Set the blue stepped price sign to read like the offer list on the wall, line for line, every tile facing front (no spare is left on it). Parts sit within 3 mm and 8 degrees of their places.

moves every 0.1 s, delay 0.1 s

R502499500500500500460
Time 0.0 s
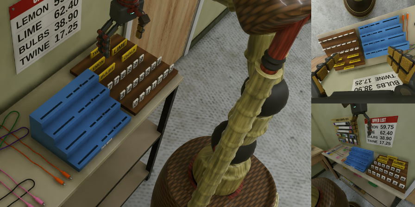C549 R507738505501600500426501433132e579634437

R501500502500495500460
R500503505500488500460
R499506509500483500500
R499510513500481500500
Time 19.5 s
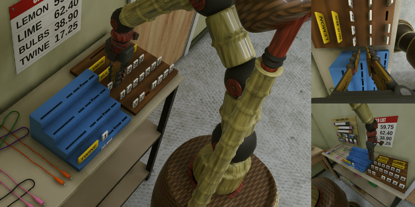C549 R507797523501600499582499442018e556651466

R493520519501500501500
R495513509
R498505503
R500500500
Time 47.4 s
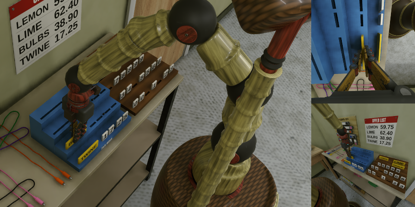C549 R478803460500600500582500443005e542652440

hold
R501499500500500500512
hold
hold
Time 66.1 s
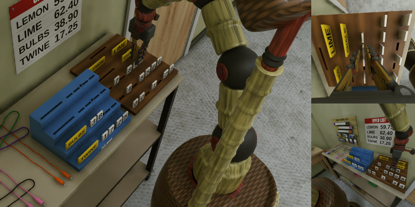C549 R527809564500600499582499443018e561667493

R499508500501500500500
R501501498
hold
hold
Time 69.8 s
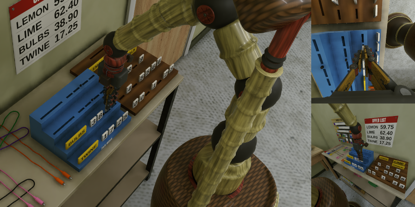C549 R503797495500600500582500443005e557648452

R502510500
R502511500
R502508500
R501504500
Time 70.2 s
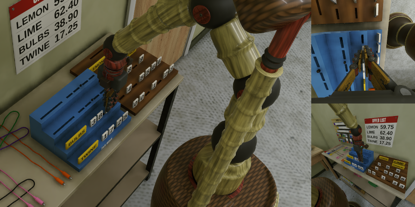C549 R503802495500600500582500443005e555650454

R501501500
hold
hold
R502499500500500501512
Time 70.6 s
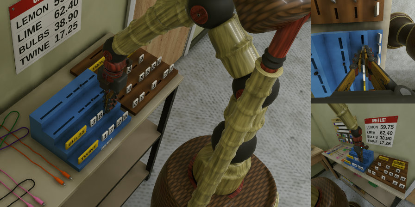C549 R503803495500600500582500443005e554651455

hold
hold
R501498500
R501498500
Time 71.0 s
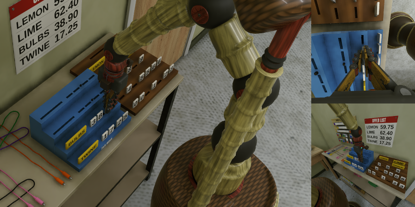C549 R503803495500600500582500443007e554651455

hold
R501497500
R501488500
R503478501
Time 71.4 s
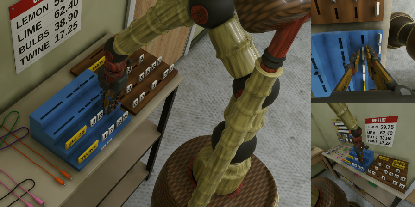C549 R503803495500600500582500443018e554651454

R509477506
R516483512
R523493518
R528501521
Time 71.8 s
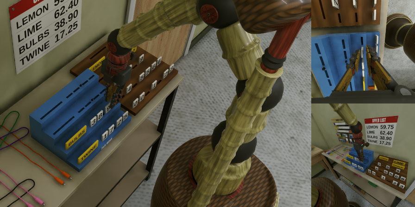C549 R506795497499600500582501443018e560647452

R533509522500500499500
R535513521
R534516519
R531516516
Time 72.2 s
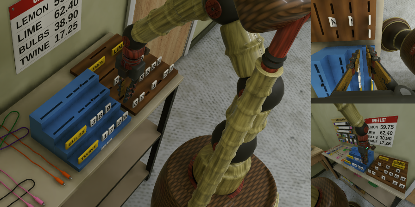C549 R518798507500600500582500443018e564648457

R524513513
R517510508
R509505504
hold
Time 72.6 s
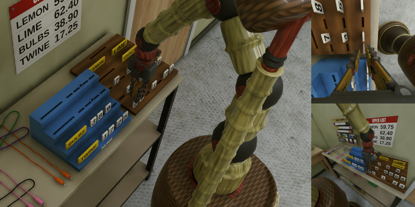C549 R528804512500600499582500443018e565650462

hold
hold
hold
hold
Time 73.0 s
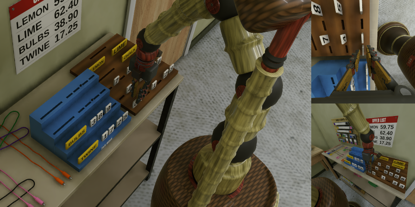C549 R529805512500600500582500443018e565650462

hold
R501511499
R501522499500500500482
R501521499
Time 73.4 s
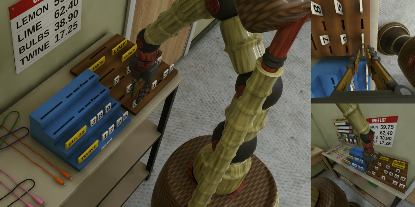C549 R529806513500600500582500443018e564651463

R500510500
hold
hold
hold
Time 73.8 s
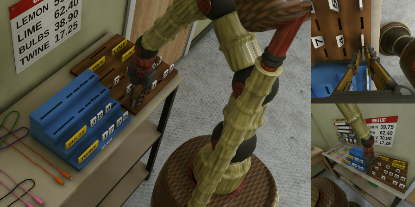C549 R529813512500600500582500443013e562654467

hold
hold
R501497500
R501489500
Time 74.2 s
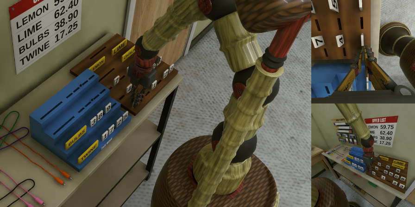C549 R529813512500600500582500443005e562654467

R500480499
R494473493
R486472487
R478475483
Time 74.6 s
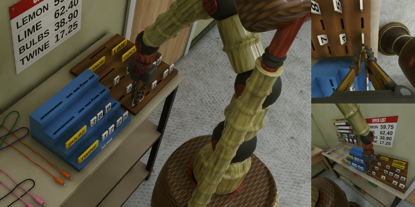C549 R528806512500600500582500443005e564651462

R473479483
R470486485
R470491489
R476497493
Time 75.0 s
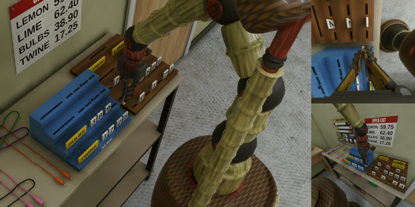C549 R517797505501600501582500443005e563647455

R483500496
R491500498
hold
hold
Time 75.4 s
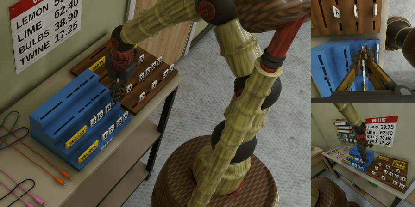C549 R509797503501600500582499443005e559648456

hold
R501502500
R501506500
R501510500
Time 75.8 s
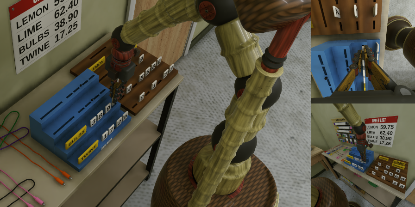C549 R509798503500600500582500443005e559649456

R502511500
R502508500500501500500
R501504500
R501501500
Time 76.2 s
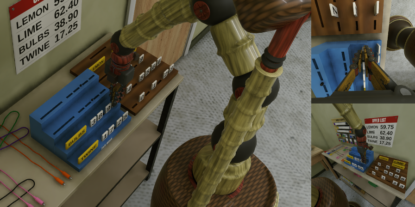C549 R509803503500600500582500442005e557651458

hold
hold
R502499500500500500512
hold
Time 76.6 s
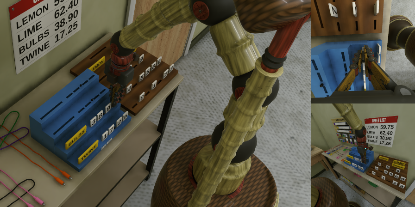C549 R509803503500600500581500442005e556651458

hold
hold
hold
R501498500
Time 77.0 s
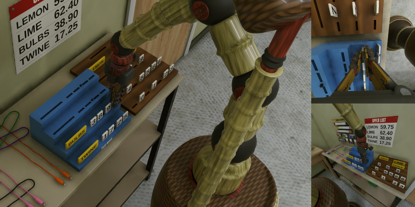C549 R509803503501600500581499442011e556651458

R501497500
R501488500
R502479501
R506475512
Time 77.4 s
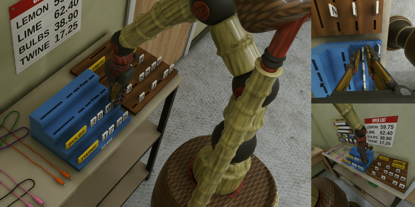C549 R509802503501600500581499442018e557650458

R511479525
R511486542
R509493553
R506499558
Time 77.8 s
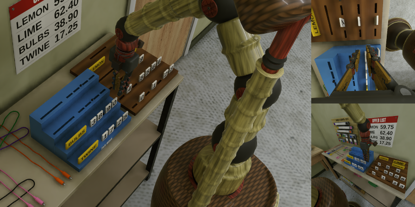C549 R511793513500600500581500442018e561648459

R503503558
R501506557501499500500
R501507557
R500508557
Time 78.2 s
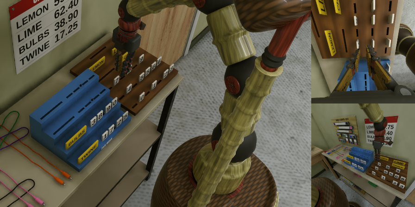C549 R512795537500600499582499442018e558655473

R499510557
R498511557
R498511557
R497511555
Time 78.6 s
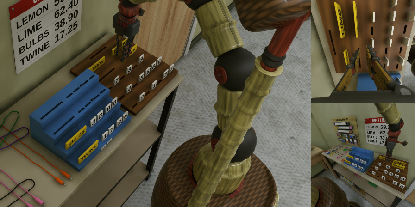C549 R512799561501600499582499443018e554666489

R497511552
R498509541
R498505528
R499501513
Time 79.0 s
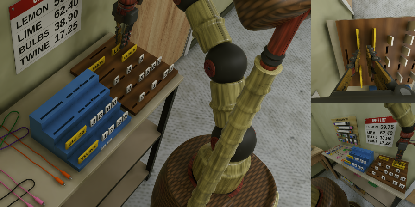C549 R511805583501600498582499443018e552679503

R499499504
hold
hold
R500499498
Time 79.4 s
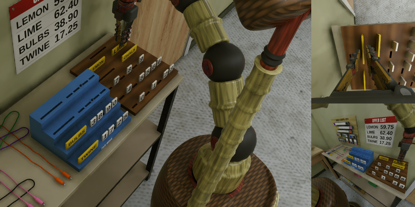C549 R510805587500600499582499443018e552682505

hold
R500504498
R500516499
R500522499500500500482
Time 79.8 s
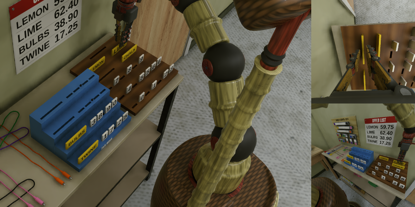C549 R510806587500600500582500443018e551682505

R500516499
R500504499
R501499498
hold
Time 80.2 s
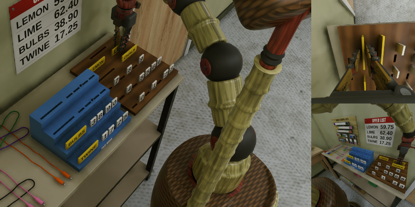C549 R510813587500600499582499443018e551686507

R500498499
hold
hold
R500494499
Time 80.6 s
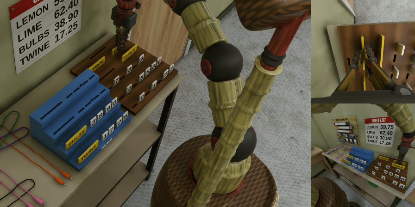C549 R510813587500600500582500443005e551686507

R500485498
R499475493
R496468481
R493465468
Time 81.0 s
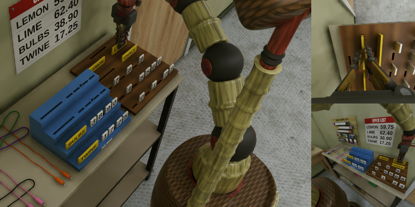C549 R510808586500600500582500443005e551683505

R490464459
R488465453
R487468450
R487470450
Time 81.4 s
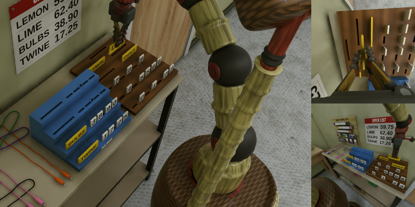C549 R506794571500600501582501443005e552669492

R486473449
R485476447
R485479446
R484483445
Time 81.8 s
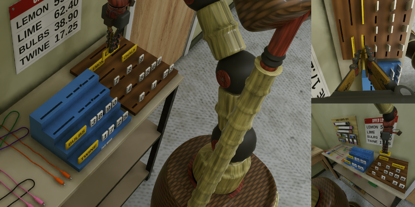C549 R500783550500600501582500443005e553657477

R483488444
R482493444
R481497445
R480501445
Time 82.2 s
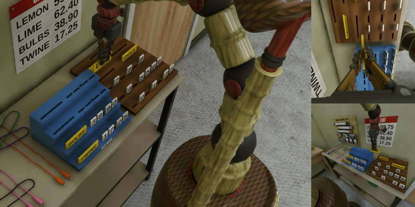C549 R493778527500600501582500443005e554650463

R480504445
R479507446
R478509447
R477510448
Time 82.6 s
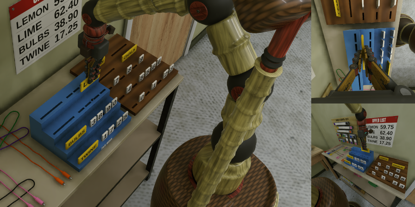C549 R484780504501600501582500443005e553648453

R476511448
R477512449
R479512452
R482510459
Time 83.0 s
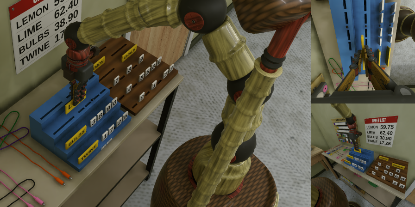C549 R474785482501600501582500443005e547649446

R486507470
R491504481
hold
hold
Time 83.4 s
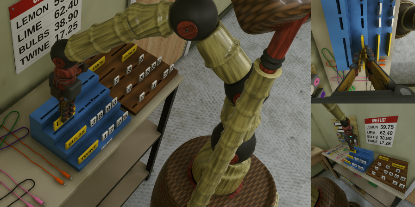C549 R467789469501600501582500443005e543650442

R502498500
hold
R501500499
R501504499
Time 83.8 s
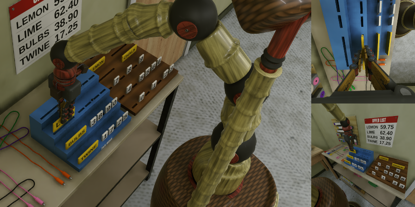C549 R467789469500600500582500443005e543650442

R502507500500500501500
R502510500
R502510500
R501507500
